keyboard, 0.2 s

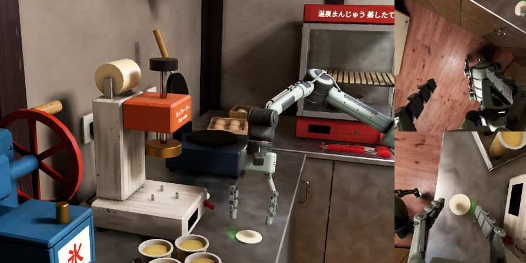R 141 504 1045, -11 95 -29, -94 0 35, 78. L 440 248 743, 0 100 0, -34 0 94, 116. Camera 563, 0 27 96, 100 -2 0

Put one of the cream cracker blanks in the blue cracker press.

R> a1 f13
